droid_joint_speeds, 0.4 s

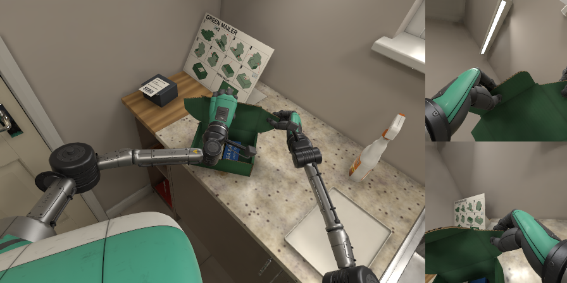R joints 55 36 -46 75 44 -22 72, 726 -153 1095, 49 74 -46, 87 -41 26, 0, tips 15 37 124, 20 51 124, 4 52 125, -12 55 122, -29 49 109. L joints 80 18 -88 85 -23 -69 97, 680 -15 1169, 89 2 -46, -46 -1 -89, 0, tips 15 -39 124, 21 -52 126, 4 -53 124, -13 -52 121, -28 -56 109. Torso joints 326. Base. Camera 42 -91 1708, 64 13 -76, 26 -96 5

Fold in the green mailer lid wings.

[0.00, 0.00, 0.00, 0.00, 0.00, 0.00, 0.00, 1.00, 0.000, 0.000, 0.000, 0.000, 0.000, 0.000, 0.000, 0.000, 0.000, 0.000, 0.000, 0.000, 0.002, 0.000, -0.001, -0.14, -0.06, -0.18, -0.18, -0.66, -0.12, 0.43, 1.00, -0.001, 0.003, 0.002, 0.000, 0.000, 0.000, -0.001, 0.003, -0.004, 0.000, 0.000, 0.000, 0.000, 0.000, 0.000, -0.001, 0.000, 0.000, 0.000]
